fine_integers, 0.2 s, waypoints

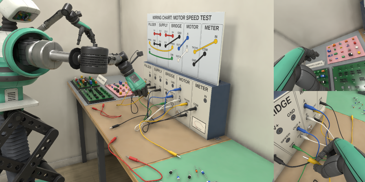R 506 -392 125, 51 16 -84, -18 -94 -29, 0, tips 14 35 125, 16 56 126, 6 45 63, -10 43 56, -22 42 51. L 512 113 353, 0 0 -100, -100 0 0, 96, tips 15 12 123, 21 -106 124, 4 -106 125, -13 -107 122, -28 -104 102. Base. Camera -320 -1164 510, 67 67 -31, 70 -71 -1
50572,-39178,12455,-27862,3704,-7446,37,1435,3537,12465,1643,5627,12562,643,4521,6305,-1021,4270,5582,-2185,4189,5086,51160,11267,35334,22204,-22209,70,9600,1510,1198,12309,2107,-10569,12422,399,-10624,12529,-1252,-10686,12156,-2814,-10440,10220,0,0,0

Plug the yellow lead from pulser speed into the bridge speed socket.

52580,-41648,11610,-27263,4032,-8858,0,1720,4732,12067,1806,4513,12169,642,4518,6288,-1056,4217,5634,-2123,4137,5125,51189,11284,35319,22207,-22212,66,9600,1509,1198,12309,2107,-10569,12422,399,-10624,12529,-1252,-10686,12156,-2814,-10440,10220,8,-1,0
